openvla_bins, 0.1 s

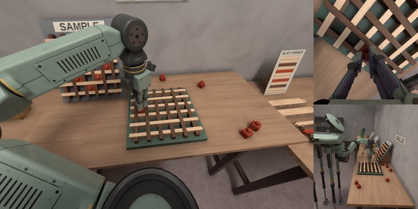R -65 -4 464, 0 68 73, 76 47 -45, 13. Base. Head -7 47. Camera 415, 0 -68 -73

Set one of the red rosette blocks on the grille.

128 131 131 128 128 128 14 128 128 128 128 128
